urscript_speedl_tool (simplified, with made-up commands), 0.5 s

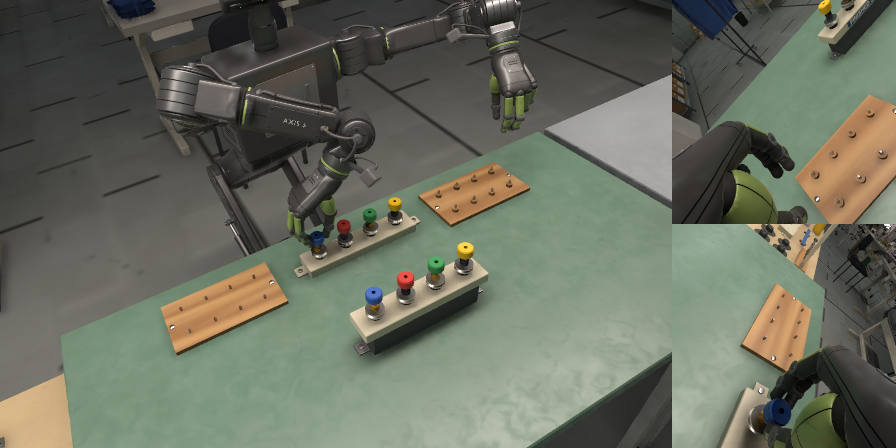R -105 665 705, -1 100 1, -92 0 -38, 20, tips 15 28 124, 24 63 126, 6 62 126, -10 43 56, -22 41 51. L 303 593 951, 0 100 0, -21 0 98, 37, tips 16 -21 124, 23 -73 126, 6 -73 125, -10 -40 66, -21 -39 59. Base. Camera 743, -7 67 74, 100 10 0

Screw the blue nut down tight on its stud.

right: speedl(in_tool([0.001, 0.002, 0.000, 0.01, 0.00, -1.11]), a=5)
right: rq_move(160)
right: set_thumb([0.000, -0.021, 0.002])
right: set_index([0.001, 0.022, 0.002])
right: set_middle([0.000, 0.024, 0.002])
right: set_ring([0.000, -0.004, 0.011])
right: set_little([-0.001, -0.002, 0.006])
left: speedl(in_tool([0.000, 0.000, 0.000, 0.00, 0.00, 0.00]), a=5)
left: rq_move(157)
left: set_thumb([0.000, 0.000, 0.000])
left: set_index([0.000, 0.000, 0.000])
left: set_middle([0.000, 0.000, 0.000])
left: set_ring([0.000, 0.000, 0.000])
left: set_little([0.000, 0.000, 0.000])
set_base([0.000, 0.000, 0.000])
